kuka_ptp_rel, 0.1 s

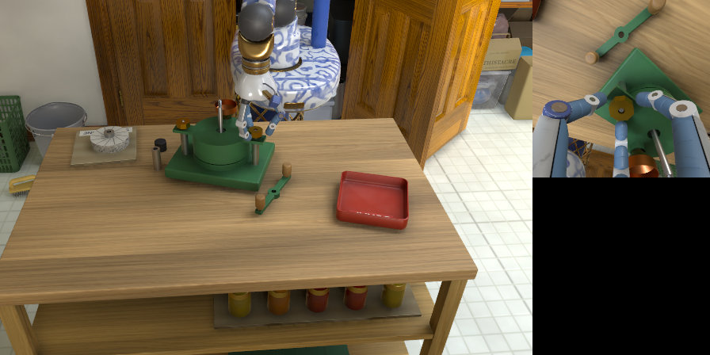R joints 10 31 -3 91 2 59 85, 546 -98 125, 0 0 -100, -14 -99 0, 44, tips 0 -30 147, 26 15 146, -26 15 147. Torso joints 523. Base. Camera 1601 -176 761, -80 8 -59, 8 100 2

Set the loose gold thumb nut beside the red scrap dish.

PTP_REL {A1 -1.46, A2 0.10, A3 -2.14, A4 -0.03, A5 1.41, A6 0.09, A7 11.37}
GRIP(35.1)
SET_thumb({thumb_x 0.0, thumb_y 2.5, thumb_z 0.0})
SET_index({index_x -2.1, index_y -1.0, index_z 0.5})
SET_middle({middle_x 1.5, middle_y -1.5, middle_z 0.0})
